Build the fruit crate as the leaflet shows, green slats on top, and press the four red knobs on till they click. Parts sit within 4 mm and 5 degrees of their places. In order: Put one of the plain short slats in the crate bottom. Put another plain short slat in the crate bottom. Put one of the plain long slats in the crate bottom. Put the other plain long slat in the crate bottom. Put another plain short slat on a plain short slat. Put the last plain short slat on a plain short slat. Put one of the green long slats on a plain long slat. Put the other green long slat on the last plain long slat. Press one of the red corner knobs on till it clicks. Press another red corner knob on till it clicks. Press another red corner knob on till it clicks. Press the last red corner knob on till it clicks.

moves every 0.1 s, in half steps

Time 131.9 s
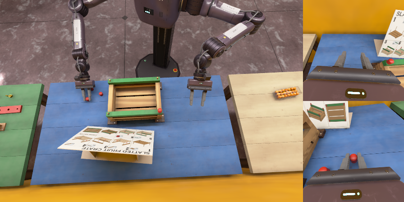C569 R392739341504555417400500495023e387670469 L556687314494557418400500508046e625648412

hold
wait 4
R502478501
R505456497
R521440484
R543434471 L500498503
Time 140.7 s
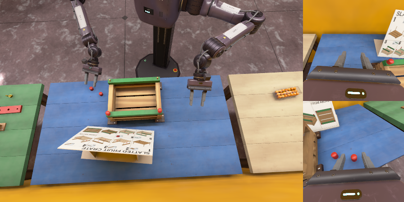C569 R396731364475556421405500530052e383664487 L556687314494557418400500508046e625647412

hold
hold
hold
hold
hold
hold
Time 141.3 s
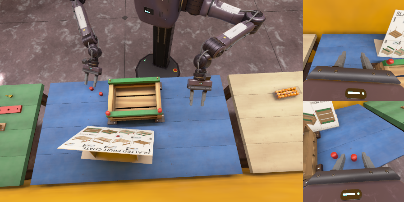C569 R396731365475556421405500530052e383664487 L556687314494557418400500508046e625647412

R501498498
hold
hold
hold
R500510497
R496520492
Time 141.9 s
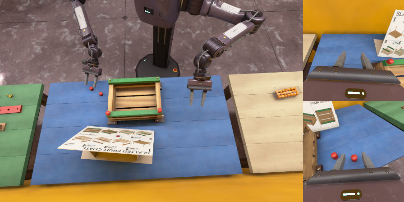C569 R396731364475555421405500530052e383665486 L556687314494557418400500508046e625647412

R496524489
R496522489
R496520492
R498516493
R500510497
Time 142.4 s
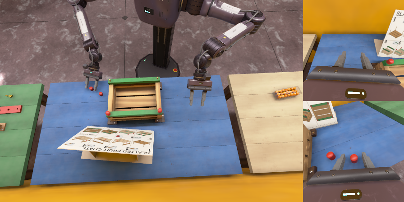C569 R395738360475556421405500530052e384668482 L556687314494557418400500508046e625647412

hold
R499498502
R499498502500500500460
R500498503500500500460
R502498501500500500460
hold
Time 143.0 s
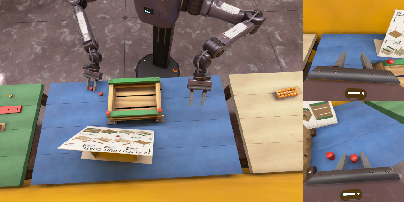C569 R395739360475556421405500530033e384668482 L556687314494557418400500508046e625647412

R499498502500500500460
hold
R500498503
hold
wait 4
R502478501e497488497
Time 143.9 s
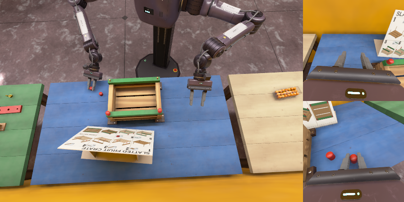C569 R395739360475556421405500530022e384668482 L556687314494557418400500508046e625647412

R506456502500498500500
R523440501500494500500
R544430501500490500500
R558426499500486500500
R567426499500482500500
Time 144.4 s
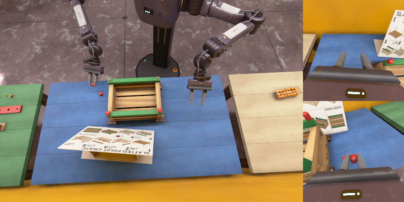C569 R403722360481556419403500523022e382662484 L556687314494557418400500508046e625648412

R572426498500482500500
R572426498500482500500
R574428500500482500500
R574428500500482500500e503476471
R568430500500482500500
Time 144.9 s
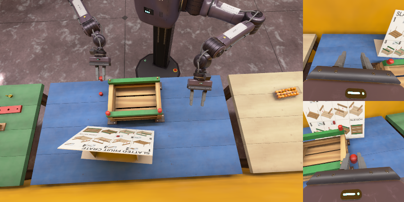C569 R424702359495555417400500506022e382657480 L556687314494557418400500508046e625648412

R561436499500484500500
R544454501500490500500
R527472502500492500500
R514484502
R507490501500498500500
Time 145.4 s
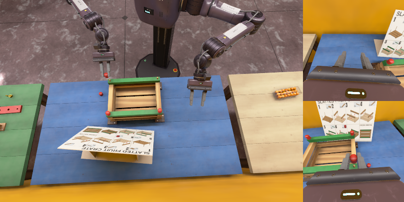C569 R435691359503556417400500496022e383654475 L556687314494557418400500508046e625648412

R503494503
R503496503
hold
hold
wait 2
R497498503
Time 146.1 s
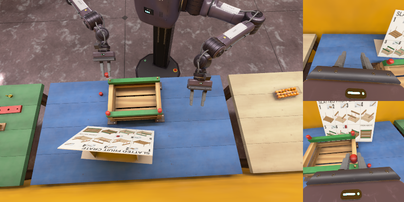C569 R435691359504556417400500495022e383653475 L556687314494557418400500508046e625648412

hold
hold
hold
R498516506
R498534509
R498538509
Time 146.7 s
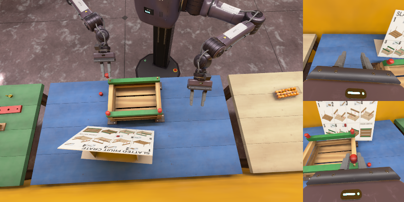C569 R435694359504556417400500495022e383655476 L556687314494557418400500508046e625648412

R498536506501500498500
R499530504
R499526504
R500520503
R500514503
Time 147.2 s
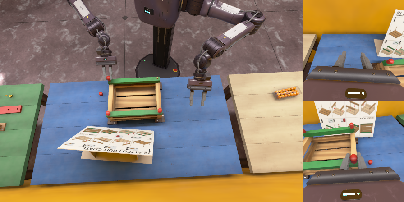C569 R435703360504556417400500496022e383658477 L556687314494557418400500508046e625648412

R499512502
R497514503
R499514504
R499504504500500500500
hold
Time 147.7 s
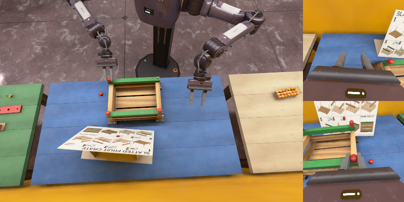C569 R435705360504556417400500495022e383659477 L556687314494557418400500508046e625648412

hold
R499508504
R499516504
R499522504
R499526504
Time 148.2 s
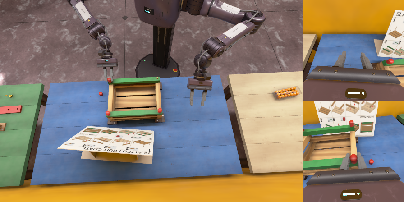C569 R435706360504554416400500496022e383660477 L556687314494557418400500508046e625648412

R498520506
R498512506
R498504506
R498498506504498501524
hold
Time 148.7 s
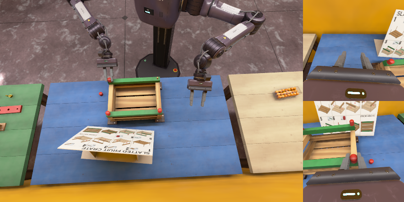C569 R435707360504556417400500495022e383660477 L556688314494557418400500508046e625648412

hold
hold
R499496504
hold
hold
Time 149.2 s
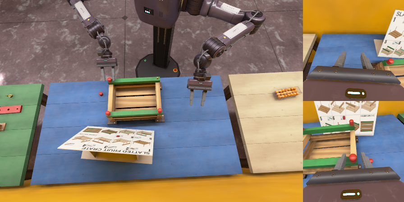C569 R435706360504556417400500495046e383660478 L556687314494557418400500508046e625648412

hold
hold
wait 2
R499480502498500499506
R496462502
R475452502e498478509
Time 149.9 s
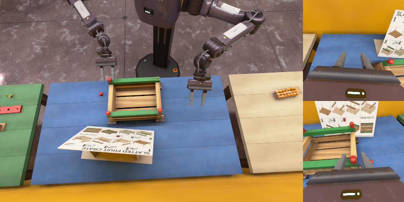C569 R434702360505556417400501495046e383658478 L556687314494557418400500508046e625648412

R449456501e495476522
R429480500500502500500 Le497492495
R423512501
R442550501
R465578502
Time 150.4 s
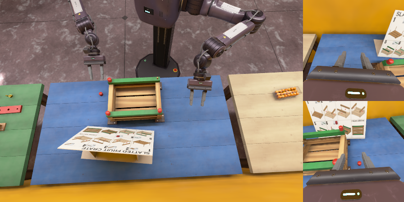C569 R419700359504556417400501496052e382656486 L556687314493557418400500508046e625647412

R476588501
R480588499
R486582491
R493572484
R496554483
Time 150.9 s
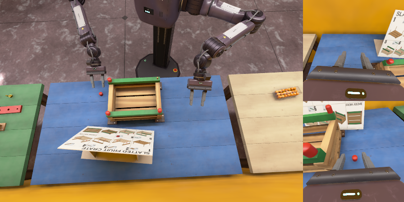C569 R413726357504556417400500495052e383664483 L556687314494557418400500508046e625647412

R499534486
R501516493
R500506500
hold
hold
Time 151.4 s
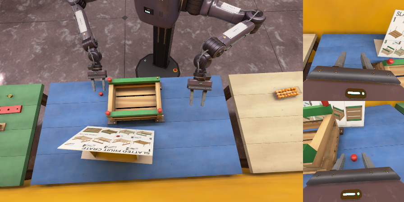C569 R413731355504556417400500496052e384666480 L556687314494557418400500508046e625647412

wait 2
R502498501
hold
R502498501
hold
R500498503
hold
R500500503
R500510497
R501522490499500502500
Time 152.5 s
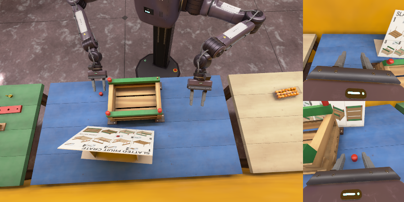C569 R413732354504556417400501496052e384667479 L556687314494557418400500508046e625647412

R499524489
R499522489
R499520492
R501518493
R501510496
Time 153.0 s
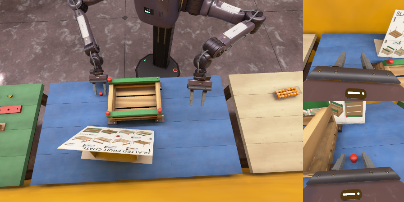C569 R413738351504555417400500496052e386670475 L556687314494557418400500508046e625647412

R500502500
hold
R500498503500500500460
R500498503500500500460
R499498502500500500460
hold
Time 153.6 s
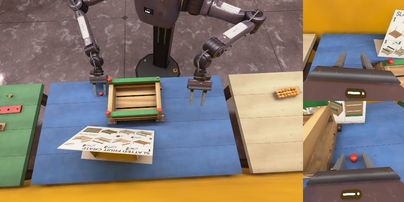C569 R413739350504555417400500496044e386671475 L556687314494557418400500508046e625647412

hold
R502498501500500500463
hold
hold
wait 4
R500478503e497486497
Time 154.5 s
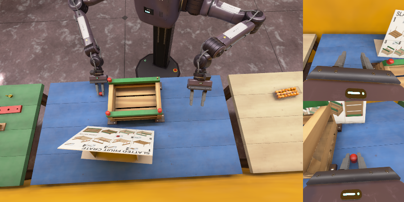C569 R413739350504556417400500496022e386671475 L556687314494557418400500508046e625647412

R503452503498498499500
R511428499500494500500
R524414497500488500500
R534404494500482500500
R538404493500480500500
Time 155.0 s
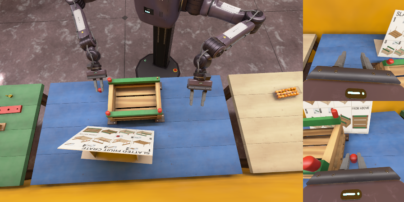C569 R418719349511555417401500487022e384663476 L556687314494557418400500508046e625647412

R548406493500480500500
R557410498500480500500
R571422505500478500500
R582436512500480500500e504478477
R592454518500480500500e506482474
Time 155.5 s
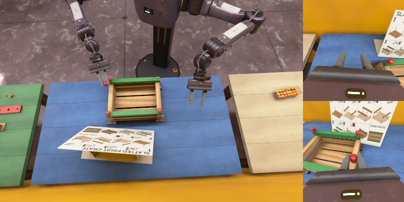C569 R436697349526555421405500468022e384656473 L556687314494557418400500508046e625647412

R598468523500482500500e507488470 Le497496495
R601478526500484500500e510492467
R603482527500484500500
R603480527498482499500
R602482528500482500500
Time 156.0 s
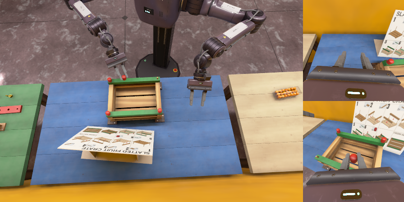C569 R464690356539555426412499453022e387654464 L556687314494557418400500508046e625646412

R601482526500484500500
R601484526500484500500
R601486526500484500500
R603492524500484500500e536494442
R599504519498484499500e541496446
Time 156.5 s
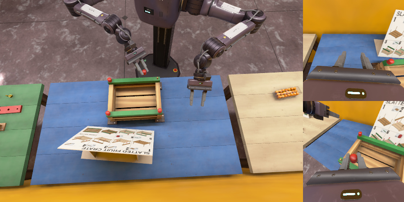C569 R490687361549555433419499441022e395652449 L556687314494557418400500508046e625646412

R589512512498484499500
R563512509500488500500
R537512505500494500500
R520506504
R510502503501498498500
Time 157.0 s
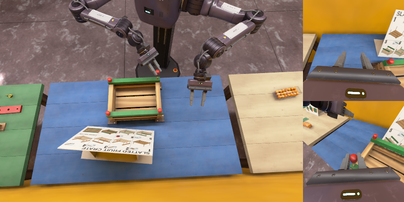C569 R509690363556555438426499433022e402653440 L556687314494557418400500508046e625646412

hold
R500498503
R500498503
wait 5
R497498503
hold
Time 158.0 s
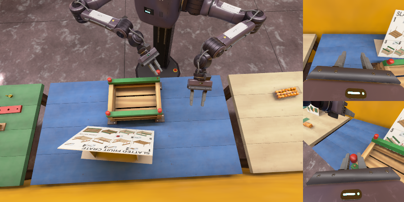C569 R509690363556555439426500432022e403653440 L556687314494557418400500508046e625646412

R499500504
hold
hold
R496514505
R496530505499500502500
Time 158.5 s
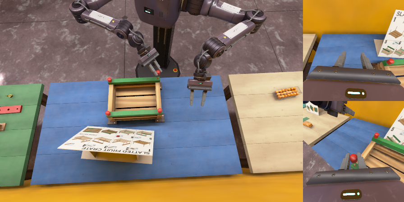C569 R509693364556556439427500432022e402654440 L556687314494557418400500508046e625646412

R498538506
R498538506
R498532506
R497526503
R499518502
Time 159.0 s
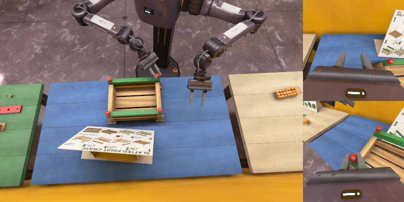C569 R509702364556556439426499432022e402659441 L556687314494557418400500508046e625646412

R500514503
R499514504
R499514504
R499510504
hold
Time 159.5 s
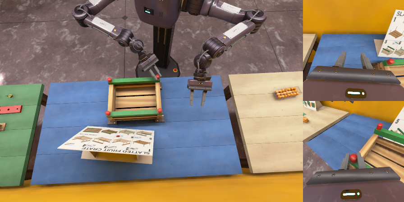C569 R509706364556555438426499432022e402662441 L556687314494557418400500508046e625646412

hold
R499508504
R499516504
R499520504
R497526503
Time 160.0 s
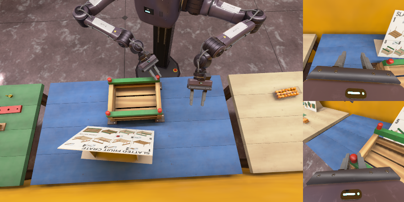C569 R509707364557554438426499432022e402663442 L556687314494557418400500508046e625646412

R499520504
R498512506
R498502506
R499496504503500503524
hold
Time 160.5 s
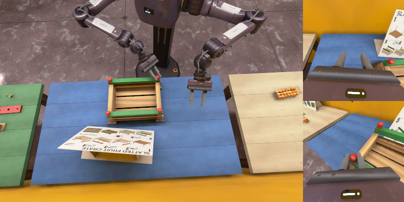C569 R509707364556555439426499432022e402663442 L556688314494557418400500508046e625646412

hold
hold
R497496503
hold
hold
hold
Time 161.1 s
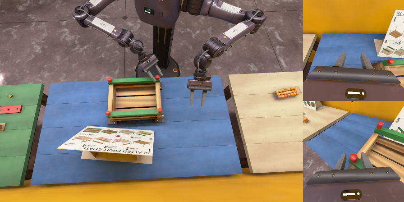C569 R509707364556556439426499432046e402662441 L556687314494557418400500508046e625646412

hold
R498476506
R494454510
R479438524
R464430540
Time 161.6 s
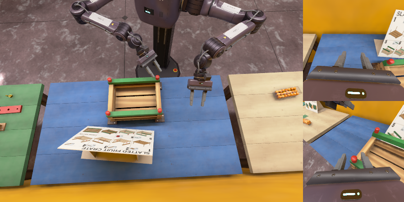C569 R506696367556555438426499432046e400658443 L556687314494557418400500508046e625646412

R453428552e461456546
R448432558
R448434558
R452440554
R464452543
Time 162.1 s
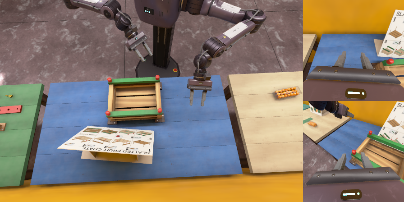C569 R493678382556555438426499432046e389648459 L556687314494557418400500508046e625646412

R475468529
R487484515
hold
hold
hold
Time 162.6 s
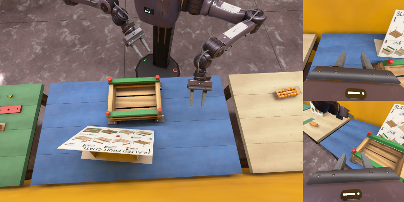C569 R490675384556556439426499432046e387646464 L556687314494557418400500508046e625646412

hold
hold
hold
hold
R497498503
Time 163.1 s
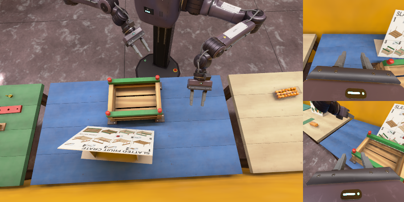C569 R490675384556556439426499432046e387646464 L556687314494557418400500508046e625646412

hold
hold
hold
hold
hold
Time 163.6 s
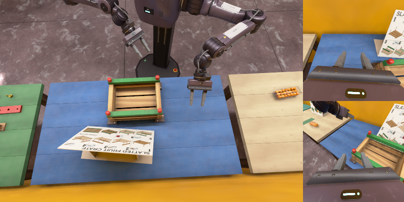C569 R490675384556556439426499432046e387646464 L556687314494557418400500508046e625646412

done
